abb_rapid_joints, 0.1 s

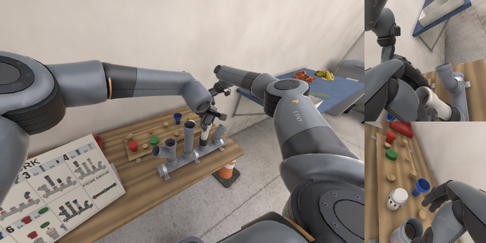R joints 82 60 -91 46 142 -64 -69, 689 -375 160, 0 0 -100, 53 85 0, 64, tips 16 7 124, 27 87 125, 6 87 125, -13 41 66. L joints 116 15 -99 72 -78 39 -147, 477 -269 231, 2 -1 -100, -64 77 -2, 31, tips 17 -22 123, 26 -69 124, 6 -70 124, -14 -43 56. Torso joints 652. Base. Head -19 41. Camera 124 -25 615, 71 -25 -66, -33 -94 0
T_ROB_R: MoveAbsJ [81.8,60.2,-91.0,45.8,142.3,-63.8,-69.0], vmax, fine, tool0;
T_ROB_R: g_MoveTo 63.8;
T_ROB_R: Set_thumb [16.3,6.5,123.6];
T_ROB_R: Set_index [27.2,86.9,124.7];
T_ROB_R: Set_middle [5.6,86.7,124.6];
T_ROB_R: Set_ring [-13.1,40.6,66.4];
T_ROB_L: MoveAbsJ [115.9,14.6,-99.0,71.6,-77.7,38.9,-147.4], vmax, fine, tool0;
T_ROB_L: g_MoveTo 31.2;
T_ROB_L: Set_thumb [17.3,-21.8,123.1];
T_ROB_L: Set_index [25.5,-69.0,124.4];
T_ROB_L: Set_middle [5.6,-70.1,124.2];
T_ROB_L: Set_ring [-13.6,-42.9,56.2];
Set_torso [652.1];
Set_base [0.0,0.0,0.0];
Set_head [-19.4,41.4];

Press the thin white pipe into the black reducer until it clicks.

T_ROB_R: MoveAbsJ [81.4,58.7,-90.4,43.0,142.3,-65.1,-69.8], vmax, fine, tool0;
T_ROB_R: g_MoveTo 64.3;
T_ROB_R: Set_thumb [16.3,6.2,123.6];
T_ROB_R: Set_index [26.9,87.1,124.7];
T_ROB_R: Set_middle [5.6,87.5,124.6];
T_ROB_R: Set_ring [-13.3,40.6,66.5];
T_ROB_L: MoveAbsJ [115.0,13.6,-99.6,70.8,-77.9,38.9,-147.8], vmax, fine, tool0;
T_ROB_L: g_MoveTo 16.3;
T_ROB_L: Set_thumb [22.4,-65.8,104.1];
T_ROB_L: Set_index [23.5,-47.0,116.4];
T_ROB_L: Set_middle [5.6,-47.1,114.2];
T_ROB_L: Set_ring [-13.4,-42.5,56.4];
Set_torso [650.7];
